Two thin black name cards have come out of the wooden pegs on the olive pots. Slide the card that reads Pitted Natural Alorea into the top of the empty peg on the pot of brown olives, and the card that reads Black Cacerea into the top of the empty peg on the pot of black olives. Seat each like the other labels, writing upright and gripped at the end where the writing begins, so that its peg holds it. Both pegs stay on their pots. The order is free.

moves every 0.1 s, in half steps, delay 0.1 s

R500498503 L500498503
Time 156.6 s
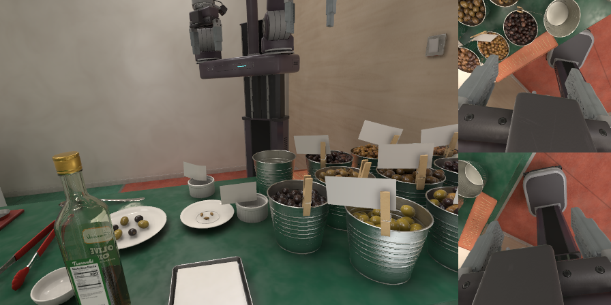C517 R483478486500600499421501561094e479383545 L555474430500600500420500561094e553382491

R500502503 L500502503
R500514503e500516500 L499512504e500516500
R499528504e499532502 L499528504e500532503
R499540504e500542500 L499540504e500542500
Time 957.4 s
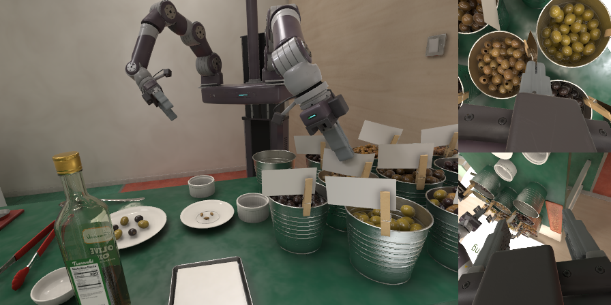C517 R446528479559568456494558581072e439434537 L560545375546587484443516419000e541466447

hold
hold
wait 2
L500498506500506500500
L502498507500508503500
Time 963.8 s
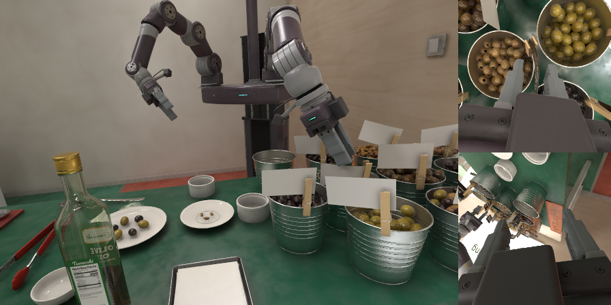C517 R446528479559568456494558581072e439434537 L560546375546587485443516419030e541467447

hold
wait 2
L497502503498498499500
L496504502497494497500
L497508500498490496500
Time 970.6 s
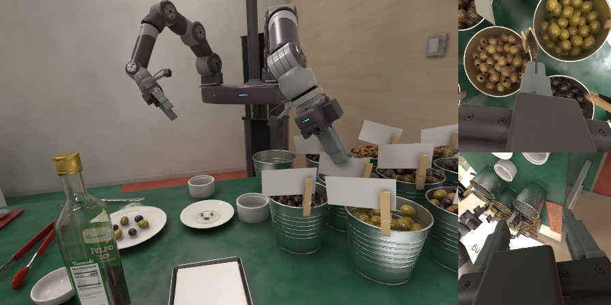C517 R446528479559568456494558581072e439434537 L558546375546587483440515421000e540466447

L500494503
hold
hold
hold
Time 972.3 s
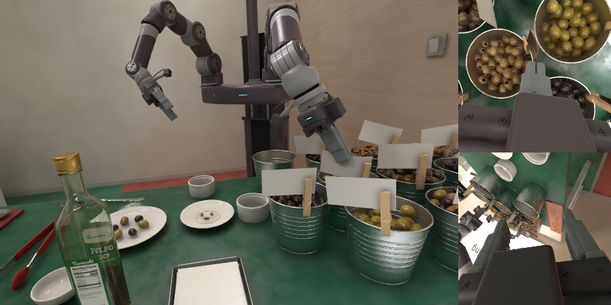C517 R446528479559568456494558581072e439434537 L559546375545588483440515422000e541465447

hold
hold
L503496503
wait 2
L500498503
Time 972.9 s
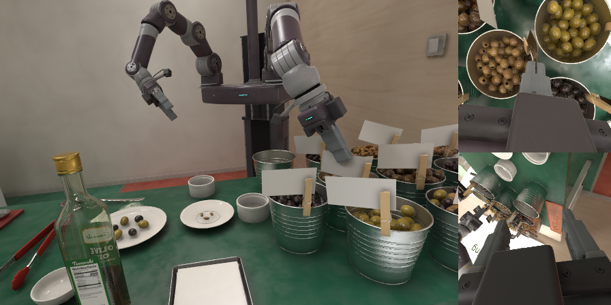C517 R446528479559568456494558581072e439434537 L559546375545588483440515422000e541465447

hold
hold
hold
hold
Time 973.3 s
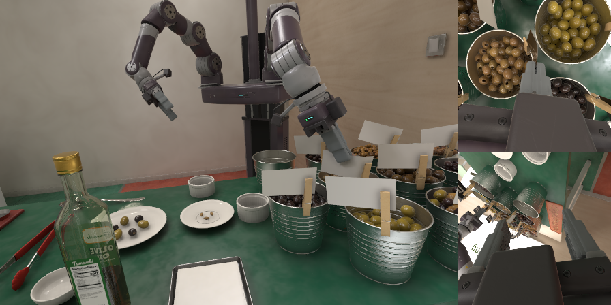C517 R446528479559568456494558581072e439434537 L559546375545588482440515422000e541465447

hold
hold
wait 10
L502498501
hold
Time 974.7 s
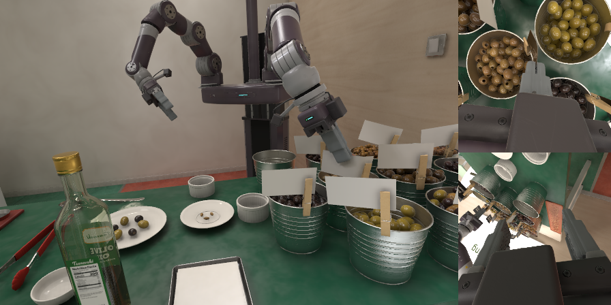C517 R446528479559568456494558581072e439434537 L559546375545588482440515422000e541465447

hold
hold
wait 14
L502498504
hold
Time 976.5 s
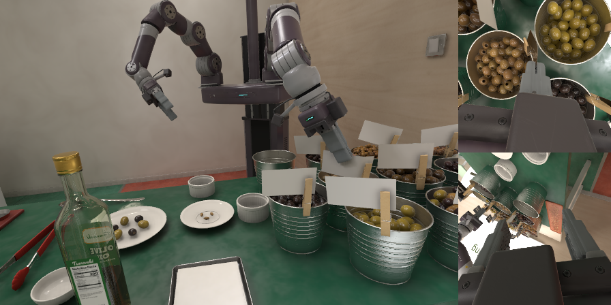C517 R446528479559568456494558581072e439434537 L559546375545588483440515422000e541465447

hold
hold
hold
hold
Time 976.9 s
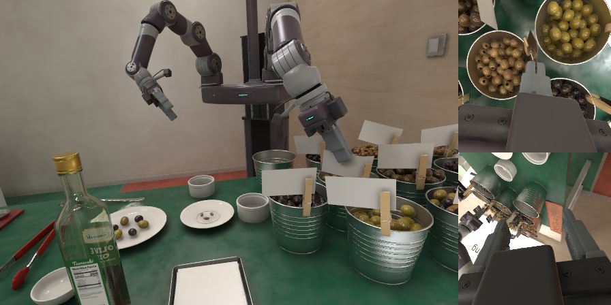C517 R446528479559568456494558581072e439434537 L560546375545588482440515422000e541465447

hold
L500496503
hold
hold
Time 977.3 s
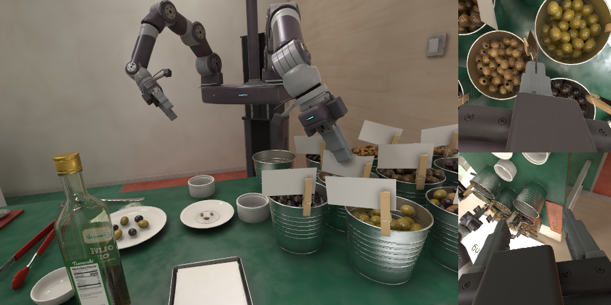C517 R446528479559568456494558581072e439434537 L560546375545588482440515422000e541465447

L500494503
hold
L500496503
hold
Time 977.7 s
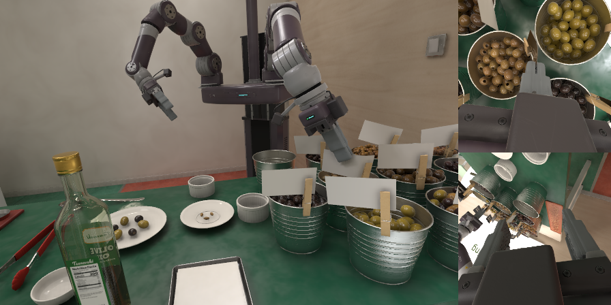C517 R446528479559568456494558581072e439434537 L560545375545588483440515422000e541465447

hold
hold
hold
hold
hold
hold
hold
hold
hold
hold
hold
hold
L500498503
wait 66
L500498503500498500524
hold
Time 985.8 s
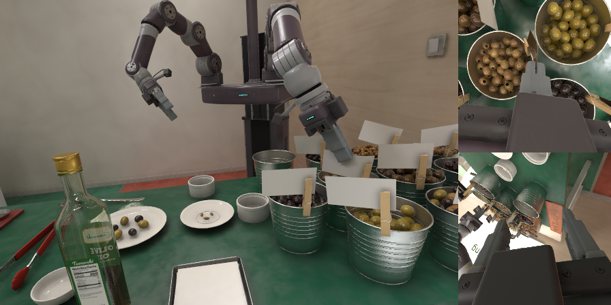C517 R446528479559568456494558581072e439434537 L560546375545588483440515422000e541465447

hold
L499496504
hold
hold
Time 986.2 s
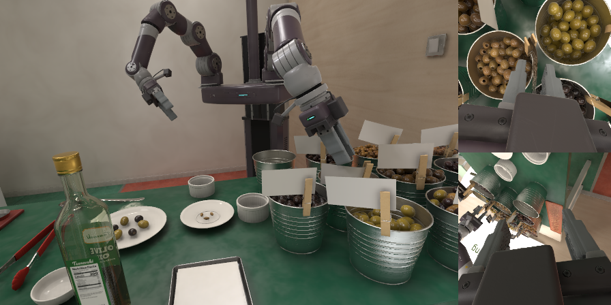C517 R446528479559568456494558581072e439434537 L560546375545588483440515421024e541465447

hold
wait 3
L500500503500498497500
L499504502498496496500
L498508499500492494500
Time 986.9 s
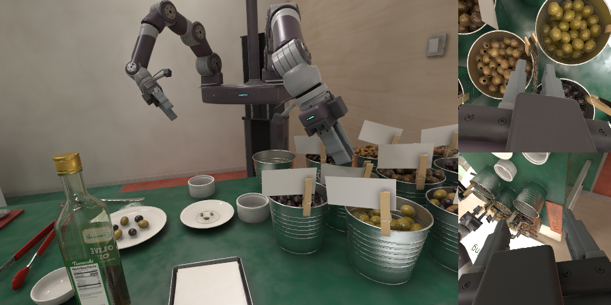C517 R446528479559568456494558581072e439434537 L560546375546587483441516421024e541466447

L497510497501490493500
L497512500501490493500
L499510502500492494500
L500510506
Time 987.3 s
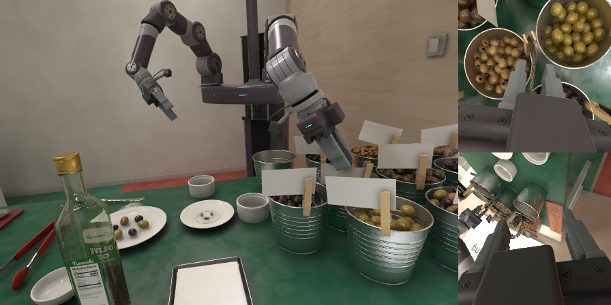C517 R446528479559568456494558581072e439434537 L559548374550585487447519417024e539474446

L500510506
L500510506
L500510506501500498500
L500506506
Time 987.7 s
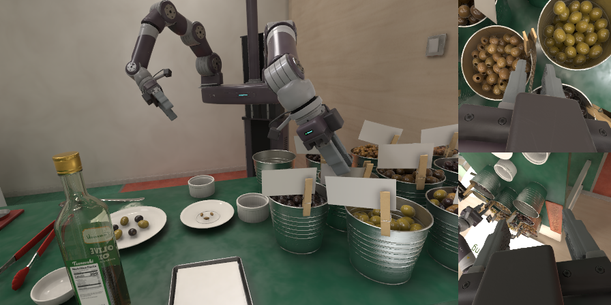C517 R446528479559568456494558581072e439434537 L559551375552585488449519416024e539477445

hold
hold
hold
hold
L500498503499500502476
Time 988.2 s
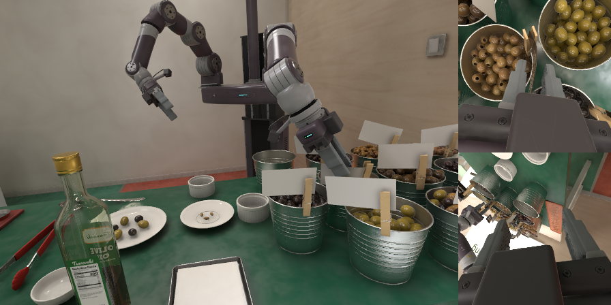C517 R446528479559568456494558581072e439434537 L559552375552585489449520417024e539478445

hold
L502496504
hold
hold
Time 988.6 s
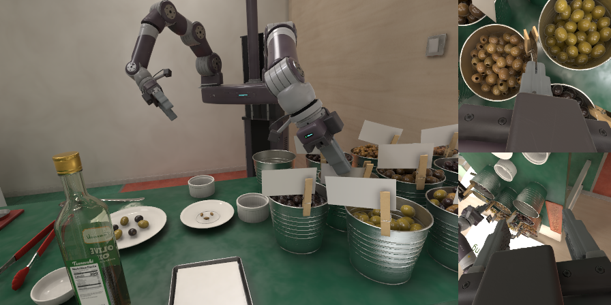C517 R446528479559568456494558581072e439434537 L559552375552585488449520416000e539477445

hold
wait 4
L500494503499502502500
L502492504499502504500
L502490504499502504500
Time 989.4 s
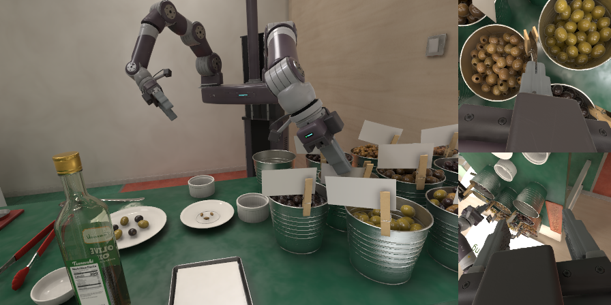C517 R446528479559568456494558581072e439434537 L559552375551585488448519417000e539477445

L502492504499502504500
L500494503499502504500
L499496504
L499496504
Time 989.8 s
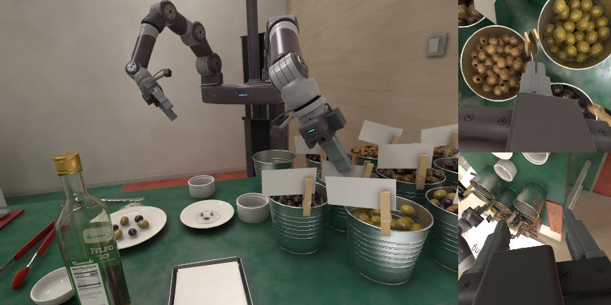C517 R446528479559568456494558581072e439434537 L560551375548587486446517417000e540473446

hold
L500496503
hold
hold
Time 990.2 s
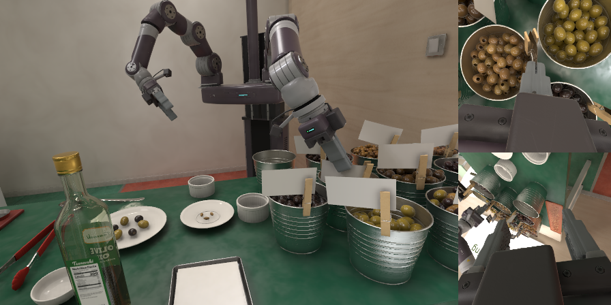C517 R446528479559568456494558581072e439434537 L560551375548587486446517417000e540473446

L500494503
L500490503
L500488503500502500500
L500488503500502503500
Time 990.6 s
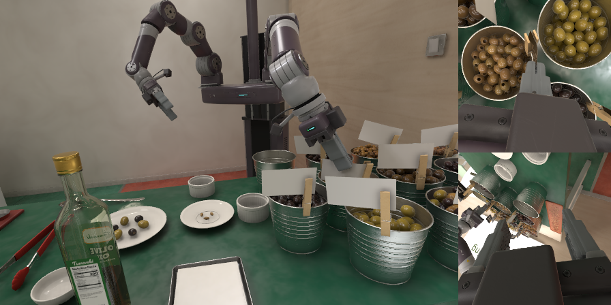C517 R446528479559568456494558581072e439434537 L560550375548587486446517417000e540472446

hold
L500496503500500500500
hold
hold
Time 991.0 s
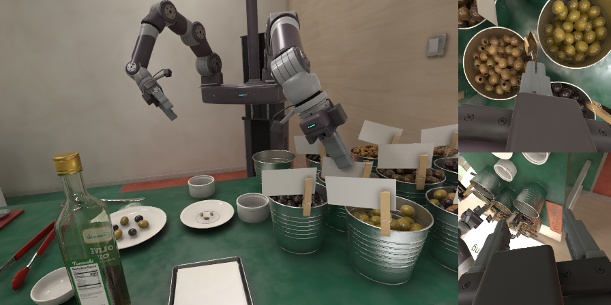C517 R446528479559568456494558581072e439434537 L560549375547587486445516418000e541471446

hold
L500494503
L500492503
L500490503
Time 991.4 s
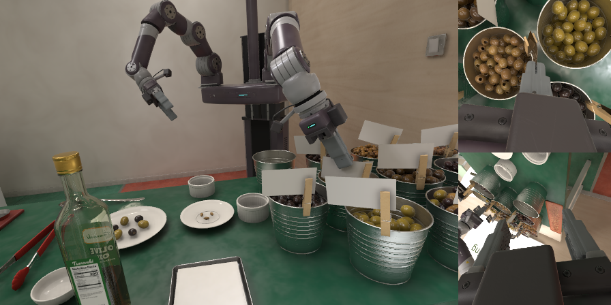C517 R446528479559568456494558581072e439434537 L560549375547587486445516418000e541471446

L500492503
hold
hold
L500496503
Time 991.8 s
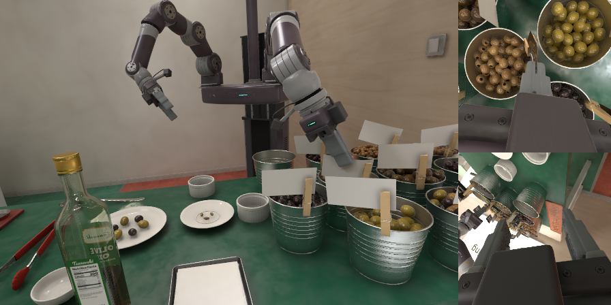C517 R446528479559568456494558581072e439434537 L560548375547587486445517418000e541470446

hold
hold
hold
L499498502500496500500
L499498502500494500500
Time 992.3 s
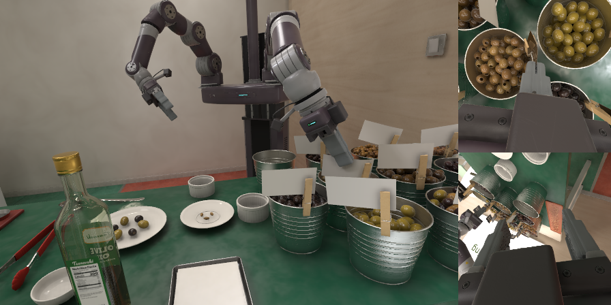C517 R446528479559568456494558581072e439434537 L560548375547587486446517418000e541470446

L499498502500494500500
L499496502498494499500
L500498503
hold
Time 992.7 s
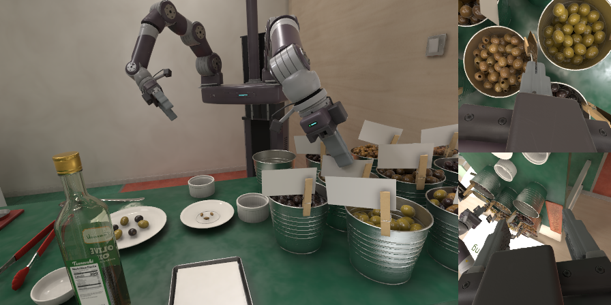C517 R446528479559568456494558581072e439434537 L560548374548587488450517415000e540473445

hold
hold
hold
L500496500501496498500
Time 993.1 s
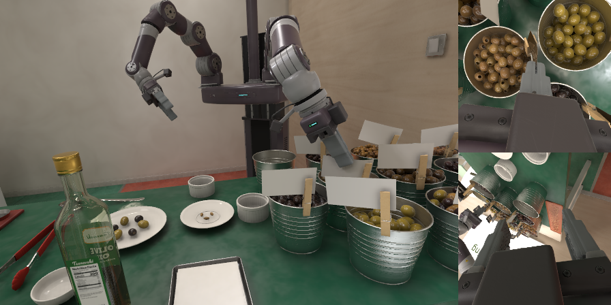C517 R446528479559568456494558581072e439434537 L560548374548587488450517415000e540474445

L498496499501492498500
L499500502
hold
hold
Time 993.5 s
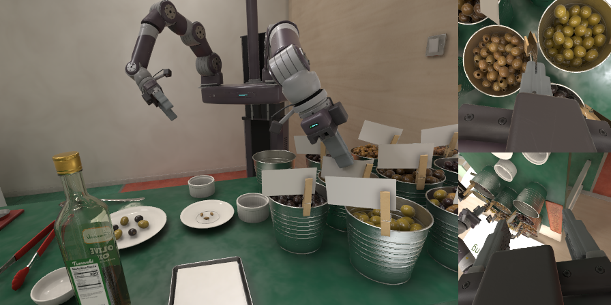C517 R446528479559568456494558581072e439434537 L560548374549587491453517414000e540478445

hold
hold
hold
L500496506500504500500
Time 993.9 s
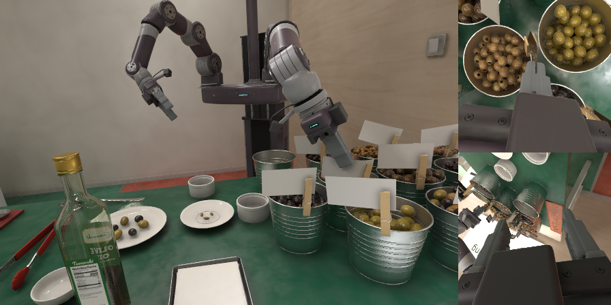C517 R446528479559568456494558581072e439434537 L560548374549587491453517414000e540478445

L502496507499508502500
L502494507499512502500
L501494508500514503500
L501496508500512503500
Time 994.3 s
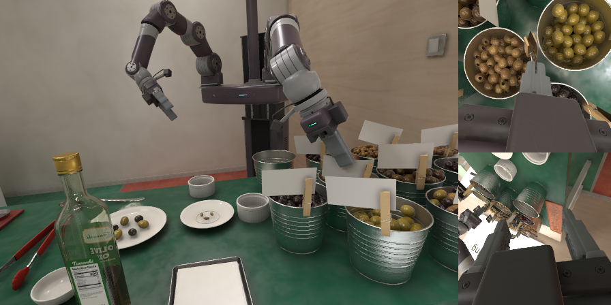C517 R446528479559568456493558581072e439434537 L560548374548587487447517417000e540473446

L499496507499508502500
L499496504499504502500
hold
hold
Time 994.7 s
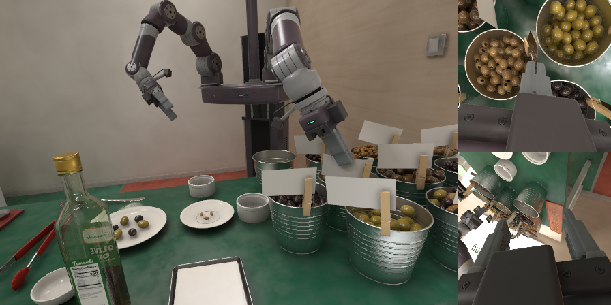C517 R446528479559568456494558581072e439434537 L560548375546587484442516420000e541468447

hold
hold
hold
L500496506500506500500
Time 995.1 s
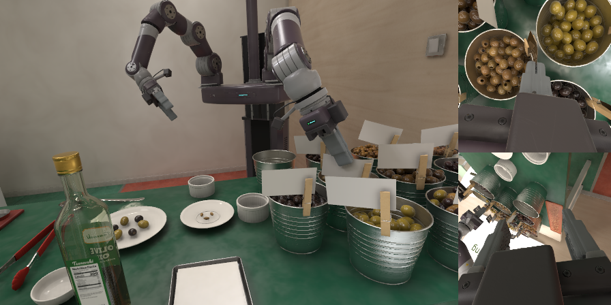C517 R446528479559568456494558581072e439434537 L560548375546588484442516420000e541468447

L500496506500510500500
hold
L502496504
hold
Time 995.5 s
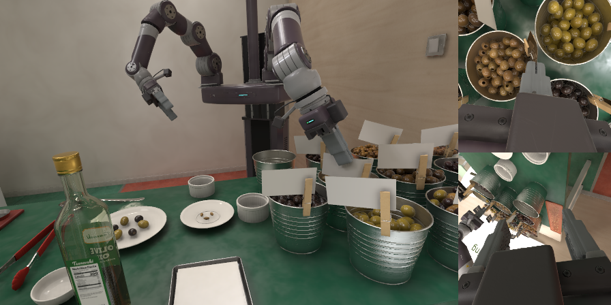C517 R446528479559568456494558581072e439434537 L560547375545588482439516422000e541466447

hold
hold
L499498504499502502500
L499498504499506502500
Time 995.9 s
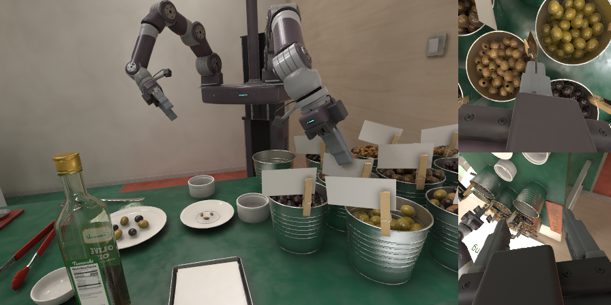C517 R446528479559568456494558581072e439434537 L560547375545588482439516423000e541466447

L502496504500508503500
hold
L500496503500502500500
hold
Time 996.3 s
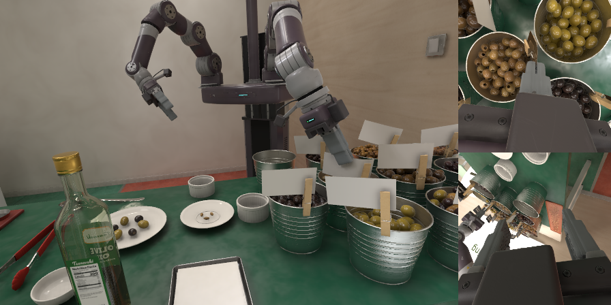C517 R446528479559568456494558581072e439434537 L560547376543588481435515425000e542464448

hold
hold
L500498503500494500500
L499498502500490497500
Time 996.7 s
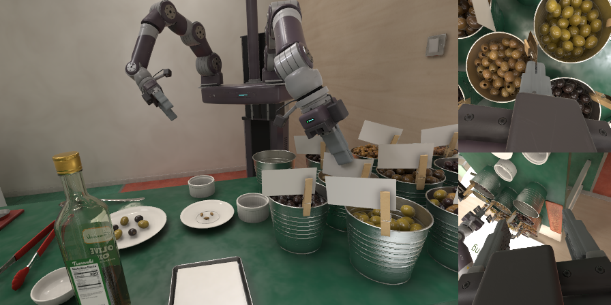C517 R446528479559568456494558581072e439434537 L560547376543588481436515425000e542464448

L498498499500488497500
L498498499500486497500
L498498499498488499500
L499498502498492499500
